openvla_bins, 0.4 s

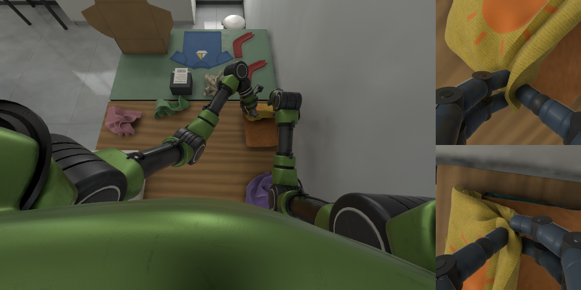R 287 -168 846, 23 23 94, 23 93 -29, 1, tips 0 -7 144, 12 10 146, -12 13 146. L 154 -160 845, 19 31 93, 59 72 -36, 2, tips 0 14 144, 12 -5 147, -12 -5 147. Base. Camera 871, 0 -36 -93

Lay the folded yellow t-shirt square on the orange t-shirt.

129 153 136 128 128 128 0 128 128 128 128 128 128 128 128 128 128 152 137 124 128 136 0 128 128 128 128 128 128 128 128 128 128 128 128
